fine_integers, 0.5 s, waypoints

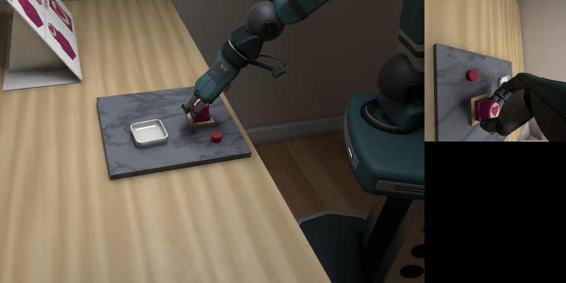R 504 94 63, 29 -41 -87, 60 78 -17, 37, tips 16 20 124, 20 73 125, 4 72 125. Camera 418 901 628, 5 -77 -64, -99 -11 5
50389,9423,6277,8032,25726,-4393,3719,1614,2050,12425,2031,7297,12546,374,7240,12530

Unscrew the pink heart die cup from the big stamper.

50745,9205,6393,21881,24329,-1735,4517,1515,1681,12426,2126,7687,12551,374,7676,12533
